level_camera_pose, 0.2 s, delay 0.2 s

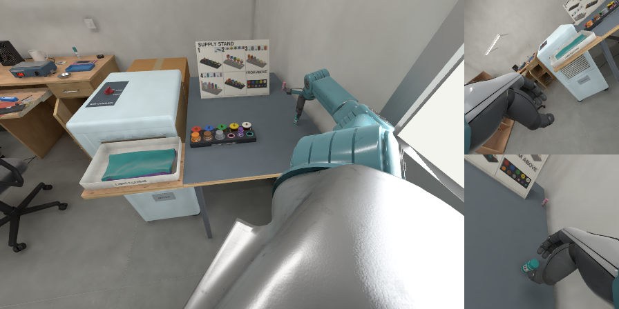R 317 458 722, 0 100 0, 30 0 95, 39, tips 15 20 124, 21 74 125, 4 74 125. L -412 377 -88, -10 97 23, 40 25 -88, 32, tips 15 -23 124, 21 -70 125, 4 -70 125. Base. Head -59 46. Camera 524, 0 72 70, 100 0 0
R579614431500600500530500595039t500500500i500500500m500500500 L397594228490597523540525412032t500500500i500500500m500500500 B500500500 E500500

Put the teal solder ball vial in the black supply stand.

R579620431500600500530500595039 L397594228490597522540525412031t500501500i499499500
